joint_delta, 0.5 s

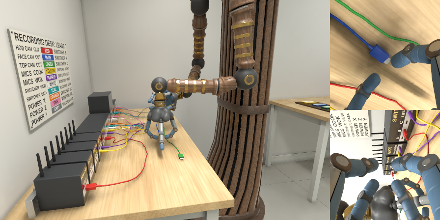R joints -72 -37 11 107 -98 -32 -22, 440 0 176, 85 50 -16, -46 56 -69, 38, tips 0 -28 179, 29 0 179, 0 29 179, -28 0 179. L joints -11 -15 1 107 0 -93 4, 419 182 32, 0 0 -100, -99 10 0, 31, tips 0 26 163, 146 0 157, 0 -25 163, -146 0 158. Torso joints 601. Base. Camera 526 1141 436, -13 -96 -25, -99 14 -3

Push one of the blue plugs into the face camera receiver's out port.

R500500500500500500500499t500500500i500500500m500500500r500500500 L498502495453500545498501t500501501i500500500m500500500r500500500 B500500500
